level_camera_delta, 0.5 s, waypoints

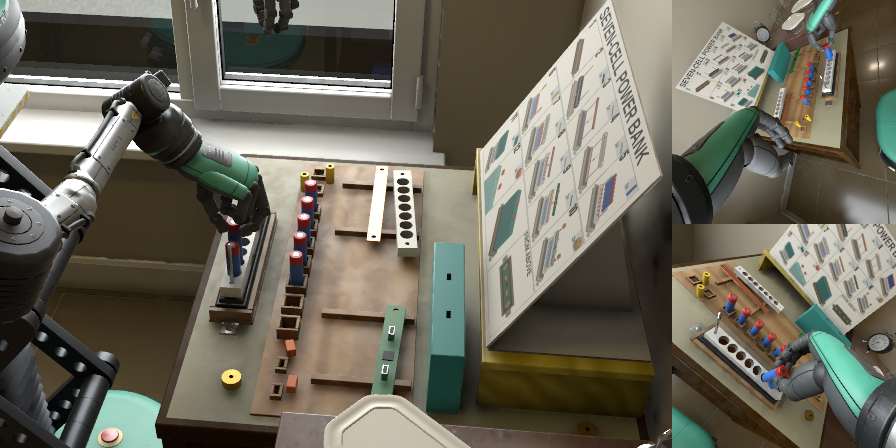R -132 797 1027, 0 100 -1, 100 0 9, 10, tips 15 34 124, 24 58 125, 6 59 125, -10 43 56, -22 42 51. L -103 691 1403, 0 100 0, -54 0 84, 13, tips 15 -33 124, 24 -61 126, 6 -61 125, -10 -41 66, -22 -39 59. Base. Camera 1714, 0 61 79, 100 0 0

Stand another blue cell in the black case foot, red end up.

R500508500501500499490t502512496i499493498m500493497r500499500l501500500 L500500500500500500501t500500500i500499500m500500500r500500500l500500500
